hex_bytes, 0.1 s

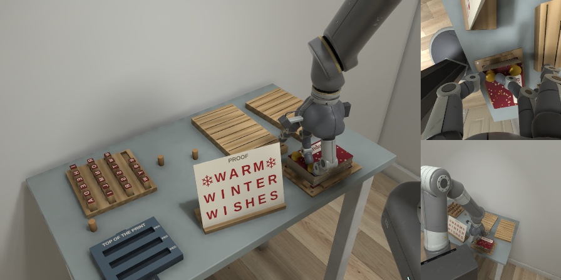R 232 624 738, 0 100 0, -28 0 96, 18, tips 0 -23 175, 30 110 169, 0 19 178, -30 111 168. Base. Camera 692, -1 60 80, 100 2 0

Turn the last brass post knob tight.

7F9800801800801A75F998008008008008127F2800800800800800800800800800
